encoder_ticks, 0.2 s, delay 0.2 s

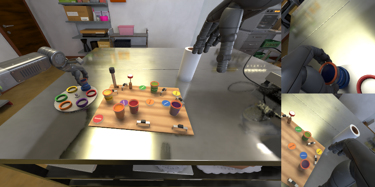R joints 145 44 -81 105 -81 103 -117, 421 -168 327, 0 0 -100, 100 0 0, 96, tips 15 -12 123, 21 106 124, 4 106 125, -13 107 122, -28 104 102. L joints 115 44 -107 61 91 -55 18, 704 368 68, 0 1 -100, -100 0 0, 46, tips 16 -16 124, 24 -77 125, 6 -78 125, -10 -43 56, -22 -42 50. Torso joints 177. Base. Head 0 30. Camera 171 1 417, 76 0 -65, 0 -100 0
3694,2547,1128,3243,1132,3215,713,96,15,-12,123,21,106,124,4,106,125,-13,107,122,-28,104,102,3359,2553,836,2737,3081,1425,2253,46,16,-16,124,24,-77,125,6,-78,125,-10,-43,56,-22,-42,50,177,0,0,2048,2048,2393

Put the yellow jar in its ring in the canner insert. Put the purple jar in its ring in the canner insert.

3695,2547,1129,3243,1132,3215,713,96,15,-12,123,21,106,124,4,106,125,-13,107,122,-28,104,102,3365,2552,840,2735,3083,1415,2250,61,16,-9,124,24,-85,125,6,-85,125,-10,-41,61,-22,-40,55,177,0,0,2048,2049,2392
